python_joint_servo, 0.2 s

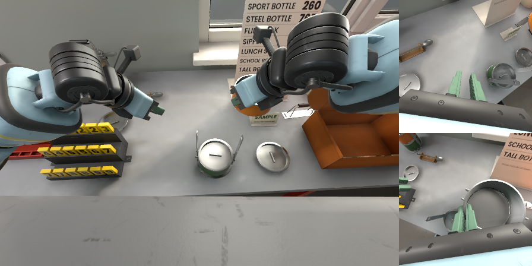R joints 105 42 -75 128 -113 83 52, 464 -97 223, 43 27 -86, 54 -84 0, 5. L joints 78 41 -52 128 -121 89 32, 469 120 185, 41 -33 -85, -63 -77 0, 20. Torso joints 438. Base. Camera 166 0 535, 54 0 -84, 0 -100 0
right.servo_j([1.830, 0.726, -1.309, 2.229, -1.976, 1.443, 0.908])
right.gripper.move(0.005)
left.servo_j([1.368, 0.719, -0.910, 2.233, -2.120, 1.547, 0.559])
left.gripper.move(0.020)
torso.move(0.438)
base.move(0.000, 0.000, 0.000)

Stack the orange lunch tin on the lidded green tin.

right.servo_j([1.865, 0.800, -1.269, 2.328, -1.893, 1.466, 0.916])
right.gripper.move(0.000)
left.servo_j([1.369, 0.718, -0.910, 2.233, -2.119, 1.548, 0.559])
